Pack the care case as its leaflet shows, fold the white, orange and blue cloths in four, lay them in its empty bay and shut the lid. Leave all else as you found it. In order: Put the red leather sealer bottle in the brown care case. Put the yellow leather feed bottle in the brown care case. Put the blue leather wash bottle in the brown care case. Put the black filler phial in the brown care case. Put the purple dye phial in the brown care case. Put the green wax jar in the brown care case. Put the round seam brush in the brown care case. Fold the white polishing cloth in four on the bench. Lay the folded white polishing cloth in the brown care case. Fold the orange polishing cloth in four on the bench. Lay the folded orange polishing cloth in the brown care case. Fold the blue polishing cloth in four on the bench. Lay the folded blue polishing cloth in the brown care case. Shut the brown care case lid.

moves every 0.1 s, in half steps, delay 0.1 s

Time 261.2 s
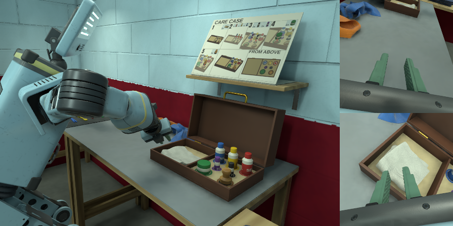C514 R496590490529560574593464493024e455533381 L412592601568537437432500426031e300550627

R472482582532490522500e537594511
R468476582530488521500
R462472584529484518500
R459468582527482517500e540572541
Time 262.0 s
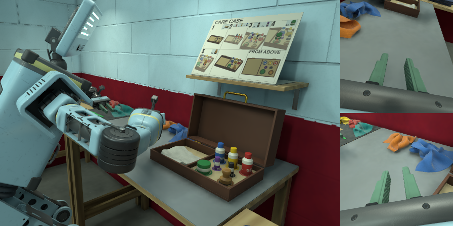C514 R480578524497530595600493505024e472564396 L412591601568537437432500426031e300550627

R454464555515482510500
R455468547512484508500
R462472537510486507500e520520538
R467476531509488504500e518512533
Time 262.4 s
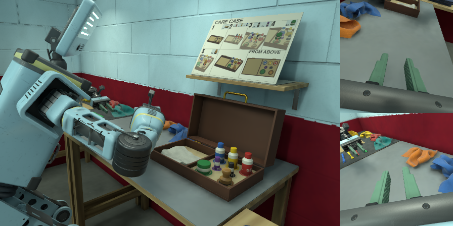C514 R470571536483519597598498518024e477570407 L412592601568537437432500426031e300550627

R474480523507490503500e512508526
R482486516505492503500
R489492508
hold
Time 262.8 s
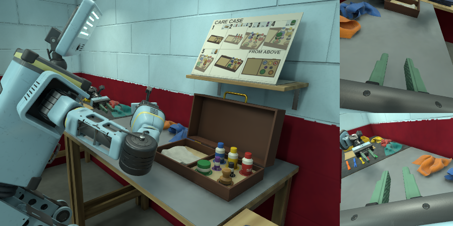C514 R465567540476514596597500525024e479572411 L412591601568537437432500426031e300550627

hold
hold
L505500503504502502500
L513502506506504505500
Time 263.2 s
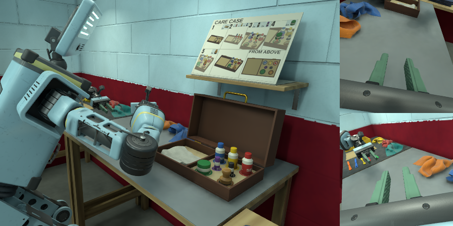C514 R465567540476514596597500525024e479572411 L412592601568538437432500426031e301550627

L523504511511508510500
L533506515516512512500
L538506518520514514500
L540506519522514515500
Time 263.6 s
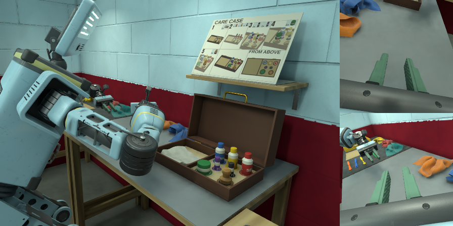C514 R465567540476514596597500525024e479572411 L418593604561549437427502432031e311549631

L539506521522514515500
L539506521522514515500
L539506521522512515500
L537508520521512517503
